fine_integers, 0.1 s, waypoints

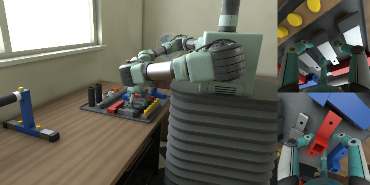R 435 -391 840, 0 1 -100, -11 -99 -1, 56, tips 0 -36 147, 31 18 147, -31 18 147. L 430 -194 829, 0 0 -100, 14 99 0, 62, tips 0 39 147, 34 -20 147, -34 -20 147. Base. Camera 132 866 1280, 24 -92 -32, -96 -26 2
43485,-39147,83965,-31308,1708,-40,5593,0,-3649,14682,3083,1798,14705,-3084,1802,14703,42972,-19418,82897,-2241,-31296,13,6225,0,3948,14689,3363,-1963,14684,-3367,-1960,14685,0,0,0

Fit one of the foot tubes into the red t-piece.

43406,-39348,82901,-31316,1714,-29,5585,0,-3578,14671,3113,1819,14712,-3114,1822,14711,43055,-19425,82971,-2218,-31351,55,6257,0,3947,14694,3390,-1985,14690,-3392,-1982,14690,-8,-9,1
